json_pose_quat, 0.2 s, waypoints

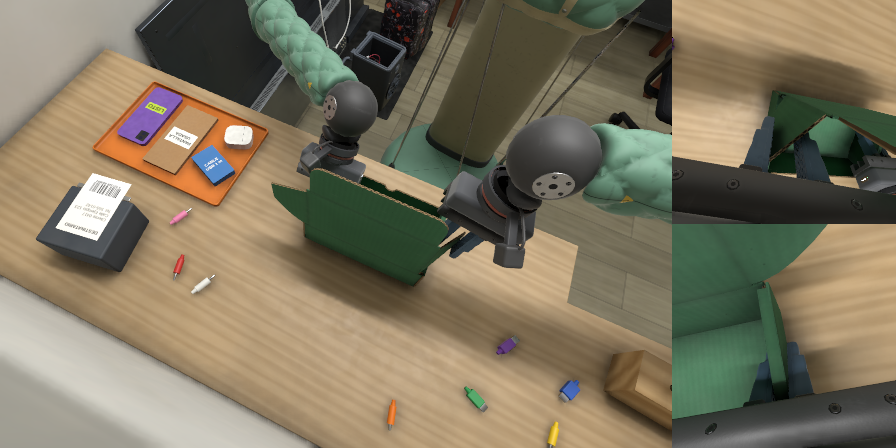R 736 -168 23, 53 5 -85, 12 -99 2, 9. L 733 61 156, 20 -15 -97, 10 -98 17, 23. Base. Camera 1015 1 677, -38 -17 -91, -52 85 6
{"right": {"position": [0.736, -0.168, 0.023], "rotation": [0.008, -0.960, -0.061, -0.275], "gripper": 0.009}, "left": {"position": [0.733, 0.061, 0.156], "rotation": [0.080, 0.990, 0.058, 0.097], "gripper": 0.023}, "base": [0.000, 0.000, 0.000]}

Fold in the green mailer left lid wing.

{"right": {"position": [0.736, -0.168, 0.019], "rotation": [0.003, -0.957, -0.063, -0.283], "gripper": 0.007}, "left": {"rotation": [0.082, 0.990, 0.056, 0.097], "gripper": 0.026}}
